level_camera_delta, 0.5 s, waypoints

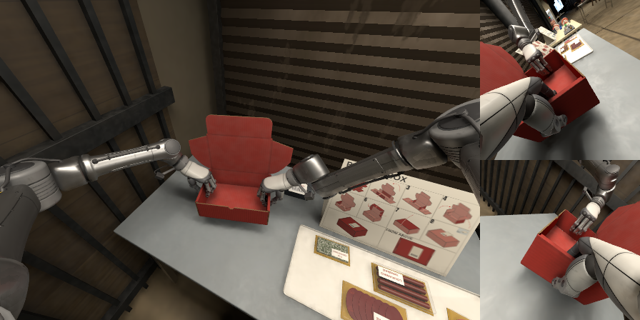R 109 613 433, -9 100 1, -98 -9 16, 4, tips 17 38 134, 25 58 135, 6 59 135, -11 59 130. L -149 607 477, 9 100 -2, -98 9 16, 4, tips 18 -44 131, 25 -64 136, 6 -65 134, -11 -65 132. Base. Head 5 41. Camera 728, 0 67 75, 100 0 0

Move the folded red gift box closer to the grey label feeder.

R498499499500500500496t492523491i499491497m499492496r500496498 L499499498500500500496t500480491i498512496m500503498r500503499 B501498501
